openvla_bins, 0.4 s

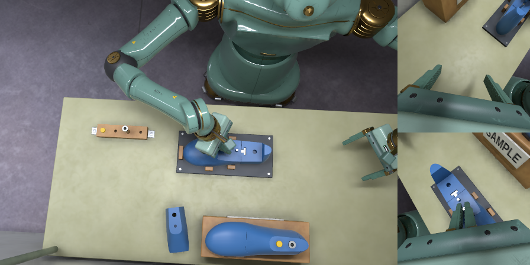R 86 46 1032, 46 42 78, -46 87 -19, 6. L 447 76 998, -44 38 81, -40 -89 20, 100. Base. Camera 1114, -1 -21 -98

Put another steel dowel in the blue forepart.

128 130 136 128 128 128 0 128 128 128 128 128 128 231 128 128 128
